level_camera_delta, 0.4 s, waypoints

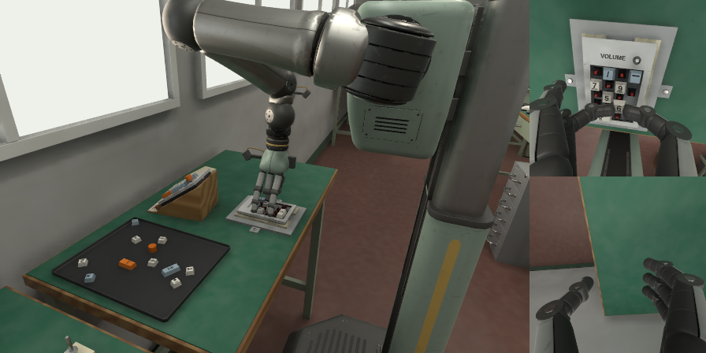R 75 307 1149, 1 100 0, -38 0 -92, 72, tips 0 -45 145, 23 44 147, 0 44 147, -23 44 147. L 34 427 789, -4 100 -9, 37 10 92, 9, tips 0 15 129, 23 -78 145, 0 -11 131, -23 -78 145. Base. Camera 479, 1 41 91, 100 -3 0

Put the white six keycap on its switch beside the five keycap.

R500500500499500501500t500500500i500500499m500500499r500501501 L500504500500500500491t500497498i500499500m500507496r500500500 B500500500
